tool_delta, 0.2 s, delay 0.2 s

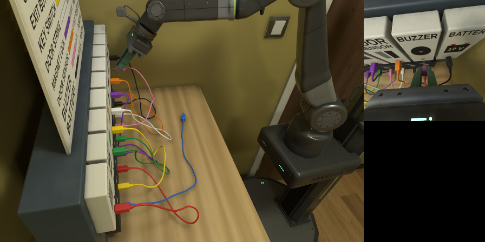R -168 446 733, -57 81 -14, -22 1 98, 13. Camera 643, 5 68 73, 100 -7 0

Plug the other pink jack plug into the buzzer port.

R502499502500500500487
